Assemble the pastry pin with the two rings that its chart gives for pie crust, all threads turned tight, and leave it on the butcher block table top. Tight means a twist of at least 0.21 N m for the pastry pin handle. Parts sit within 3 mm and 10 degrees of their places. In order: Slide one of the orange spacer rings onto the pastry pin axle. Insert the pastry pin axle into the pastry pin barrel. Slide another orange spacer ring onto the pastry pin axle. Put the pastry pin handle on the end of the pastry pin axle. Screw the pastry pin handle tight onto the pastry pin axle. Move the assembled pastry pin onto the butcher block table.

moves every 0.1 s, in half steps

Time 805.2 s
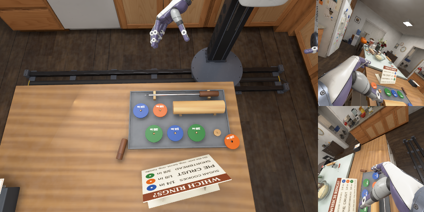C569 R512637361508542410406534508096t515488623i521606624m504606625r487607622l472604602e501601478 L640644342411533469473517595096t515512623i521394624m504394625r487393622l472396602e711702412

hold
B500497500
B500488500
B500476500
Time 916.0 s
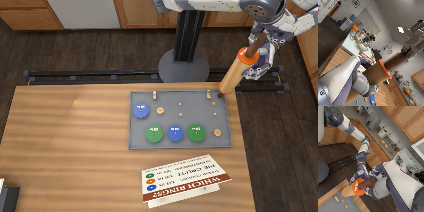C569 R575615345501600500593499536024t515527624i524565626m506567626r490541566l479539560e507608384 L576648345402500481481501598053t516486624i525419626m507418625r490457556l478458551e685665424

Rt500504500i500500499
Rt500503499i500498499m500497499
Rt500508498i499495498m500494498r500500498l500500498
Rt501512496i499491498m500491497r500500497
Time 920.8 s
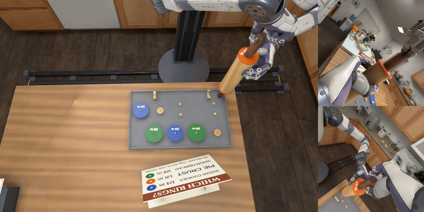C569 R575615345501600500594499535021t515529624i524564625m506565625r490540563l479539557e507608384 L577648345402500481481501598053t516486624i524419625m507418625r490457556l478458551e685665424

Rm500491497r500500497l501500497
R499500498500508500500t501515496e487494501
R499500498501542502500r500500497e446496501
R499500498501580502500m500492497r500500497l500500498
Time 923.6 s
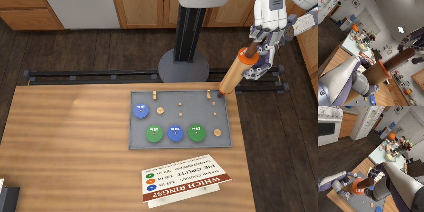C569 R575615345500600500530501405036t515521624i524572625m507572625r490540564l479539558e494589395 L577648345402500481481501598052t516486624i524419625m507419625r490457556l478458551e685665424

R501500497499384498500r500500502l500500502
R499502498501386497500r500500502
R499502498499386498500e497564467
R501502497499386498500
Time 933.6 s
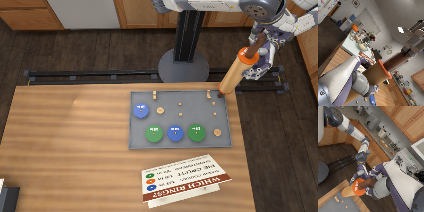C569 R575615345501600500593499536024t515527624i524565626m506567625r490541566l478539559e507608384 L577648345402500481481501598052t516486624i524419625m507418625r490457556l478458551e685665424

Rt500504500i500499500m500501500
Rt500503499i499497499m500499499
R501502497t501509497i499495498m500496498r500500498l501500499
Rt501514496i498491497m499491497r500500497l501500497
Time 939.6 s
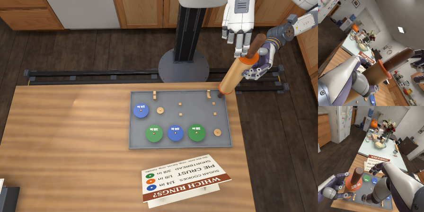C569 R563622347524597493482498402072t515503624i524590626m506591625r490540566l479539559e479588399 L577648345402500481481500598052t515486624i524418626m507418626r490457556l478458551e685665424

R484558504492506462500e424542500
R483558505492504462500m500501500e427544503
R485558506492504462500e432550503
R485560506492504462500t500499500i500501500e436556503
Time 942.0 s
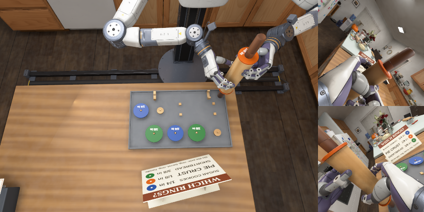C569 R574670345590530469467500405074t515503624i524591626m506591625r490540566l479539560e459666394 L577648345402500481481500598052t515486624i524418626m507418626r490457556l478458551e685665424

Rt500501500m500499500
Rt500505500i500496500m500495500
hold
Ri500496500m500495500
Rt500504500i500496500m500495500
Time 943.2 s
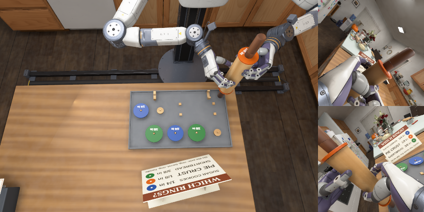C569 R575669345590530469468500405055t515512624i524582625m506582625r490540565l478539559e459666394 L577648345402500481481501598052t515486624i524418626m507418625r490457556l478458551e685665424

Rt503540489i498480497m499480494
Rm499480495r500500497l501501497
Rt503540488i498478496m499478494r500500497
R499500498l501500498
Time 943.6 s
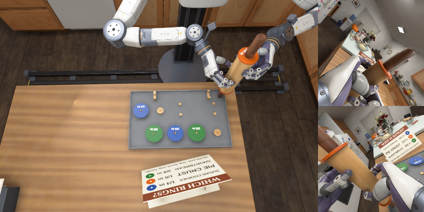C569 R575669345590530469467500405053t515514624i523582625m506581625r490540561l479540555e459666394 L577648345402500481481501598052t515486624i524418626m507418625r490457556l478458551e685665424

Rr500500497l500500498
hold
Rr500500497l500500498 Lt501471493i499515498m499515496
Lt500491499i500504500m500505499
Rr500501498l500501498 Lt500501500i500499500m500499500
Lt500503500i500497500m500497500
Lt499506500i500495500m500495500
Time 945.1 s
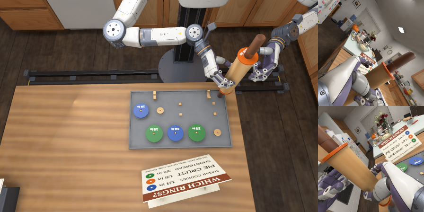C569 R574669345590531469467501405053t513513624i523581625m506581625r490542556l478541551e459665394 L583649346402501481481500598086t515504624i524403626m507403625r490459564l478460558e689662430

R485442500498500501500e487460495 L563498515l501500501
R471438499500502504500e480448498 L561498515r500501501
R446450497502504514500t508540489i499480497r500501499e461438510 L551498513
R421468494504504524500e442434527 L539500510
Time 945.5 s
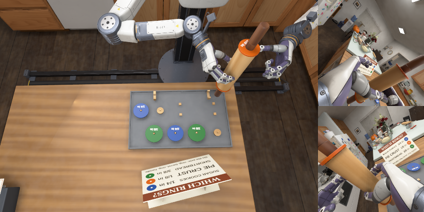C569 R568659344588535468466499406053t511513624i523581625m506581625r490542556l478541551e454656394 L596649348402500481481500598086t515503624i524403626m507403625r490460566l479460559e694656440

R400484490503506533500e429432541 L522500506l500501500
R389492491505506537500t508541488e432438551 L510500502
R385496490506508539500e437444555
R385496490506508539500e442450557
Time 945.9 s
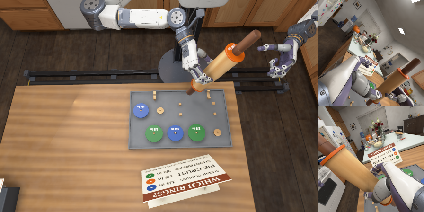C569 R547658342576556466463494407053t513513624i523581625m506581625r490543556l478541551e441644404 L599649349402501481481500598086t515503624i524403626m507403625r490460566l479461559e696654443

R387496490504508540500e449456559
R389498489506506539500e458468555
R389500489505506537500e461476556
R389504491505506537500t508541488e467484551
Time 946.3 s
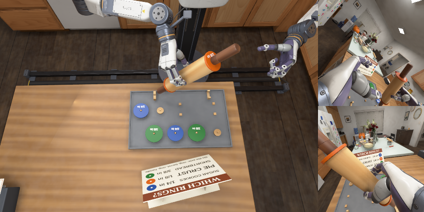C569 R523659340556575466461487409053t513513624i523581625m506581625r490543556l478541551e431637416 L599649349402500481481500598086t515503624i524403626m507403625r490460566l479461559e696654443

R389504491504508535500e469490550
R389508491503508533500e475492548
R391512490504506531500e477496547
R389514489504506531500e478500546
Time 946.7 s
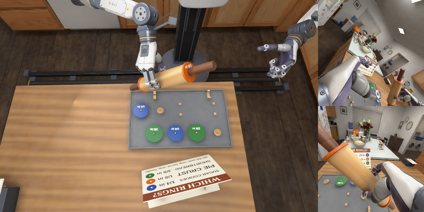C569 R500662338535587466460481410053t517513624i523581625m506580625r490543556l478541551e426636426 L599649349402501481481500598086t515503624i524403626m507403625r490460566l479461559e696654443

R391516488504506529500e481504543
R389522491503506527500t503541488e482506545
R391522490502504525500e484504544
R392524492502504525500
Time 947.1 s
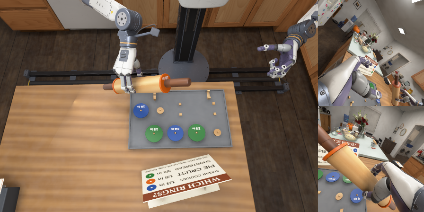C569 R477667336517593468461476411053t517512624i523581625m506580625r490543556l478541551e422637435 L598649349402501481481500598086t515503624i524403626m507403625r490460566l479461559e696654443

R391524490502506525500
R394526491504506524500
R393526489504506524500t502541488
R391526490502504525500
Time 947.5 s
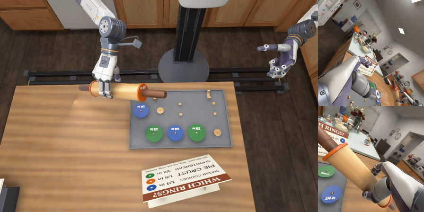C569 R454673333500595470463472412053t517512624i523581625m506580625r490543556l478541551e420638441 L598649349402501481481500598086t515503624i524403626m507403625r490460566l479461559e696654443

R392526492502504525500
R394526491502506525500
R396526490504506524500
R393526489504506524500 L503500501
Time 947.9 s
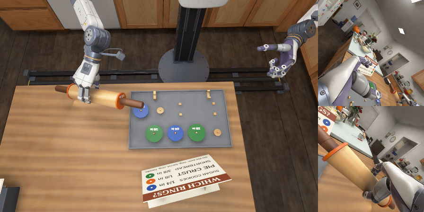C569 R431680331482595473465468412053t516512624i523581625m506580625r490543556l478541551e419640444 L598649349402501481481500598086t515503624i524403626m507403625r490460566l479461559e696654443

R394526491501504523500t501541488
R394526491501504523500
R401530492501504523500
R415536490502504521500e502502488
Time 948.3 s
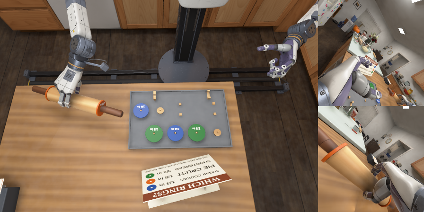C569 R409686329466591475468465412053t515512624i524581625m506580625r490543556l478541551e419641445 L598649349402501481481500598086t515503624i524403626m507403625r490460566l479461559e696654443

R441548495502504514500e502502484
R466552497499502509500e503502486
R488550498e503508488
R498538501
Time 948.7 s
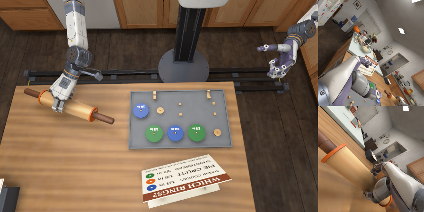C569 R400697328459588477469463412053t515512624i524580625m506580625r490543556l478541551e420642442 L598649349402501481481500598086t515503624i524403626m507403625r490460566l479461559e696654443

R503524503
R503508503
hold
R503494501
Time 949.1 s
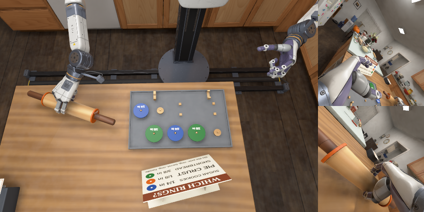C569 R400701328460588477469463412053t515512624i524580625m506580625r490543556l478541551e420643441 L598649349402501481481500598086t515503624i524403626m507403625r490460566l479461559e696654443

hold
hold
hold
hold
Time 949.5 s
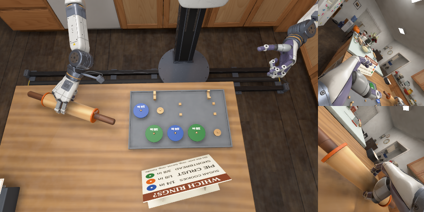C569 R400701328460588477469463412053t515512624i524580625m506580625r490543556l478541551e420643441 L598649349402501481481500598086t515503624i524403626m507403625r490460566l479461559e696654443

hold
R503492503
L503498503
hold
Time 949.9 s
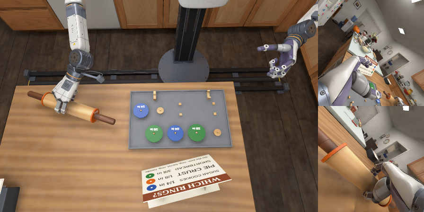C569 R400701328460588477469463412053t515512624i524580625m506580625r490543556l478541551e420643441 L599649349402501481481500598086t515503624i524403626m507403625r490460566l479461559e696654443

R502494504
hold
hold
R503496501
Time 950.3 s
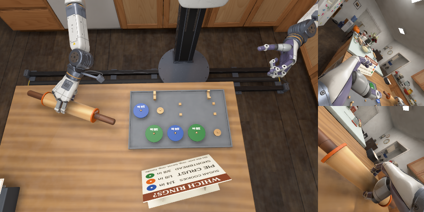C569 R400701329460588477469463412053t515512624i524580625m506580625r490543556l478541551e420643441 L599649349402501481481500598086t515503624i524403626m507403625r490460566l479461559e696654443

R503504501
R503516501
R503524501500498500500
R503528501 L501500502
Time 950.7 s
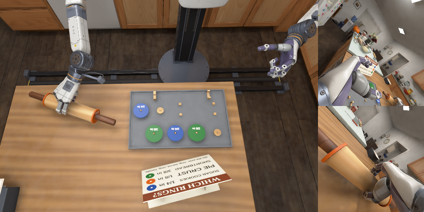C569 R400704329460588476470463412053t515512624i524580625m506580625r490543556l478541551e420644440 L599649349402501481481500598086t515503624i524403626m507403625r490460566l479461559e696654443

R503526501
R501520502
R501512502
R503506501
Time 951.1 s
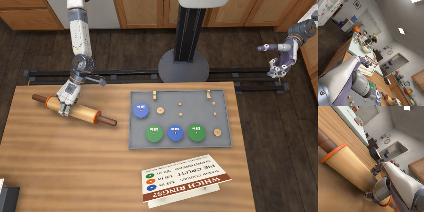C569 R400709328460588476470463412053t515512624i524580625m506580625r490543556l478541551e421645439 L599649349402501481481500598086t515503624i524403626m507403625r490460566l479461559e696654443

hold
R503498501
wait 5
R501498502t500522497i499490499m500490498
Rt500499500i500499500m500499500
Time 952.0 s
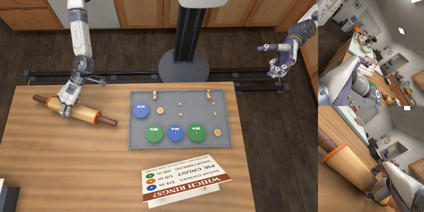C569 R400710328460588476470463412053t515512624i524581625m506580625r490543556l478541551e421645439 L599649349402501481481500598086t515503624i524403626m507403625r490460566l479461559e696654443

Rt500498500i500502500m500502500
Rt500497500i500504500m500504500
Rt500490499i500511500m500511500r500499502l500499502
Rt500488499i500513500m500514500r500498506l501497503
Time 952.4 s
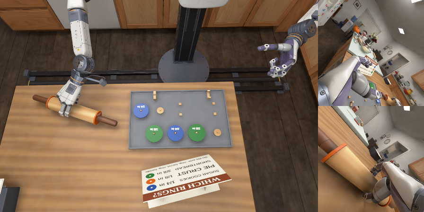C569 R400710329460588476470463412063t515507624i524585626m506585625r490543556l478541551e421645439 L599649349402500481481500598086t515503624i524403626m507403625r490460566l479461559e696654443

Rt500492500i500507500m500507500r500499504l501498505
R500502500t500499501i500501500r500497504l500499503
R503494503t500502501m500499500r500499505l500500502
R509480507t500502500l500500502
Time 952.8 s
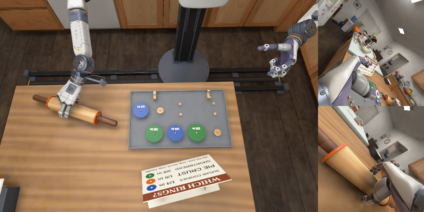C569 R400710329460588476470463412077t515500625i524592626m506592625r490539562l478539556e421645439 L599649349402500481481500598086t515503624i524403626m507403625r490460566l479461559e696654443

R515464511t500499500i500501500m500501500
R519452514r500500502l501500502
R522444517i500502500m500502500r500500501
R523436523l500500502
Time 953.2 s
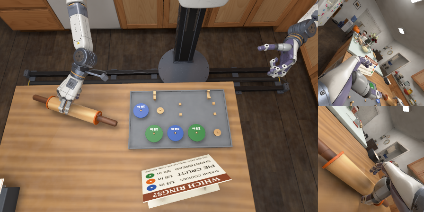C569 R404701331460588476470463412079t515499625i524593626m506593625r490540566l479539558e419643443 L599649349402500481481500598086t515503624i524403626m507403625r490460566l479461559e696654443

R521428530
R521418534
R521412539
R521412539
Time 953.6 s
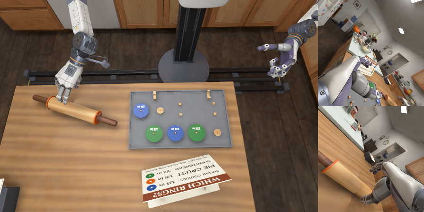C569 R409685338460588476470462412080t515499625i524594626m506594625r490540566l478539559e418641452 L599649349402500481481500598086t515503624i524403626m507403625r490460566l479461559e696654443

R519420535
R516434528
R510456519
R505476511
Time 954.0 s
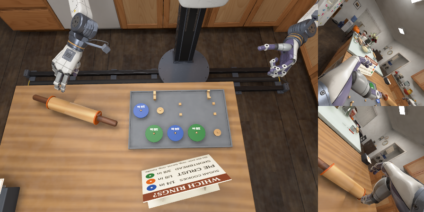C569 R412671344460588476470462412080t515499625i524594626m506594625r490540566l478539559e417640458 L599649349402500481481500598086t515503624i524403626m507403625r490460566l479461559e696654443

R502490506
hold
hold
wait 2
R499500498
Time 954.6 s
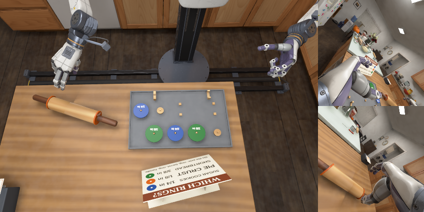C569 R412670345460588476470463412080t515499625i524594626m506594625r490540566l478539559e417640458 L599649349402500481481500598086t515503624i524403626m507403625r490460566l479461559e696654443

R498502496
hold
hold
hold
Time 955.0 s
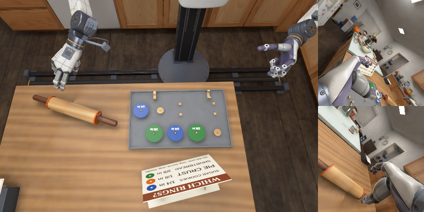C569 R412670344460588476470463412080t515499625i524594626m506594625r490540566l478539559e417640458 L599649349402500481481500598086t515503624i524403626m507403625r490460566l479461559e696654443

hold
hold
hold
hold
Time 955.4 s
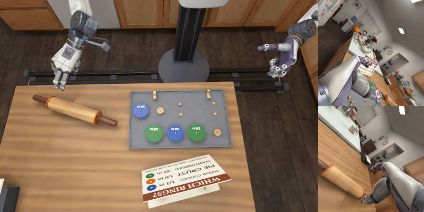C569 R412670344460588476470463412080t515499625i524594626m506594625r490540566l478539559e417640458 L599649349402500481481500598086t515503624i524403626m507403625r490460566l479461559e696654443

hold
hold
hold
hold
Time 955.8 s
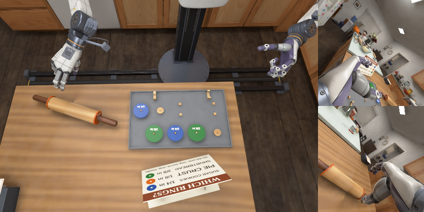C569 R412670344460588476470463412080t515499625i524594626m506594625r490540566l478539559e417640458 L599649349402500481481500598086t515503624i524403626m507403625r490460566l479461559e696654443

done
